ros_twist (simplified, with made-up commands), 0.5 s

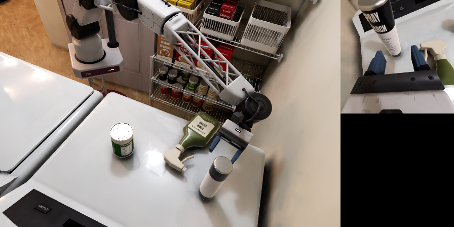R 1175 285 1078, 46 -81 -35, -87 -49 -2, 62. Camera 1381 -38 1661, -55 31 -78, 38 92 9

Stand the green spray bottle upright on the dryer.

twist: {linear: {x: -0.083, y: -0.022, z: -0.013}, angular: {x: 0.58, y: 0.34, z: 0.03}}
gripper: {position: 0.052}
